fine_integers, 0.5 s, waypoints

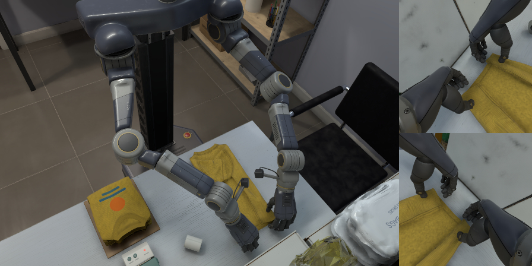R 691 -69 27, -7 10 -99, 95 32 -4, 38, tips 15 21 124, 21 74 125, 4 75 125, -12 75 121, -28 77 109. L 692 50 27, -8 -9 -99, -90 43 3, 40, tips 15 -19 125, 21 -74 126, 4 -74 125, -13 -75 122, -27 -77 109. Base. Camera 875 -441 1070, -48 36 -80, 52 85 7
69068,-6876,2729,-17705,-24478,-603,3838,1505,2130,12433,2117,7414,12512,416,7521,12508,-1244,7530,12138,-2801,7698,10899,69209,5041,2720,16112,-25600,484,4040,1524,-1908,12466,2123,-7448,12581,389,-7449,12540,-1273,-7547,12179,-2720,-7706,10943,0,0,0

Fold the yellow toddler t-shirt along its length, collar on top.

69121,-6847,1909,-17712,-24482,-610,4079,1509,1883,12431,2052,7440,12513,424,7478,12511,-1247,7515,12138,-2796,7681,10900,69249,5001,1972,16123,-25605,499,4016,1547,-1935,12465,2126,-7437,12582,387,-7440,12544,-1202,-7547,12179,-2716,-7686,10944,-18,1,0
